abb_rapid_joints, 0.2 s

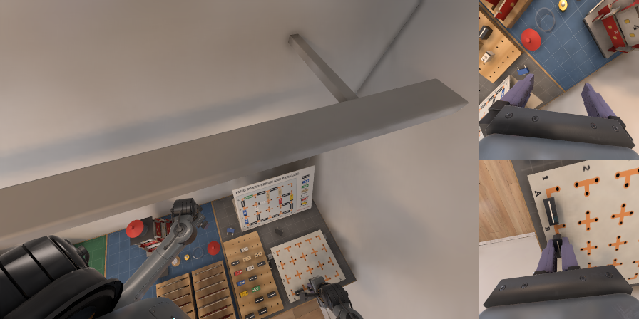R joints -14 19 -4 83 -38 -62 84, 294 -305 50, 0 0 -100, 64 77 0, 15. L joints -30 0 -3 118 42 -88 -40, 240 280 188, 0 0 -100, 0 100 0, 94. Torso joints 786. Base. Camera 216 35 1020, 42 26 -87, 54 -84 0
T_ROB_R: MoveAbsJ [-14.0,18.7,-4.3,83.2,-38.5,-61.8,84.0], vmax, fine, tool0;
T_ROB_R: g_MoveTo 14.9;
T_ROB_L: MoveAbsJ [-29.8,0.1,-3.0,118.3,42.5,-88.1,-39.7], vmax, fine, tool0;
T_ROB_L: g_MoveTo 94.0;
Set_torso [786.4];
Set_base [0.0,0.0,0.0];

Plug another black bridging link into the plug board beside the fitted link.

T_ROB_R: MoveAbsJ [-13.4,19.8,-6.2,82.1,-37.9,-60.3,85.2], vmax, fine, tool0;
T_ROB_R: g_MoveTo 0.0;
T_ROB_L: MoveAbsJ [-29.9,0.2,-3.0,118.4,42.5,-88.2,-39.7], vmax, fine, tool0;
Set_base [-0.1,0.0,0.0];
